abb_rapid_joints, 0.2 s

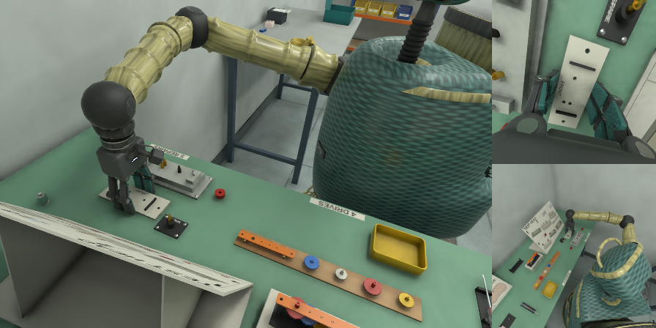R joints 104 14 85 94 104 87 -72, 695 155 837, 0 1 -100, 49 87 0, 57. Torso joints 407. Camera 514 632 1329, -12 -76 -64, -99 10 6
MoveAbsJ [104.3,13.8,85.0,93.6,103.9,87.4,-71.8], vmax, fine, tool0;
g_MoveTo 57.3;
Set_torso [407.1];

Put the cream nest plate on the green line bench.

MoveAbsJ [104.3,13.7,84.8,93.7,103.7,87.4,-71.7], vmax, fine, tool0;
g_MoveTo 47.8;
